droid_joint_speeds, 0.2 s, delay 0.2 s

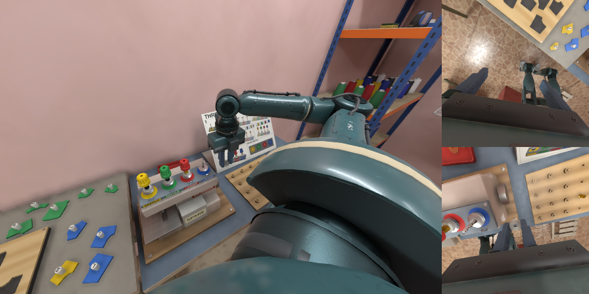R joints 75 92 -70 129 94 -94 58, 308 -373 990, 0 0 -100, -34 -94 0, 23. L joints -6 114 25 123 120 -91 40, 323 329 1112, 0 0 -100, 0 -100 0, 110. Torso joints 398. Base. Head -51 37. Camera 84 -68 1340, 50 -62 -60, -78 -63 0

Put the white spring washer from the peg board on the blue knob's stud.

[0.22, -0.55, 0.16, -0.25, 0.13, -0.39, 0.33, 0.85, 0.00, 0.00, 0.00, 0.00, 0.00, 0.00, 0.00, 0.00, 0.000, 0.000, 0.000, 0.00, 0.00, 0.00]
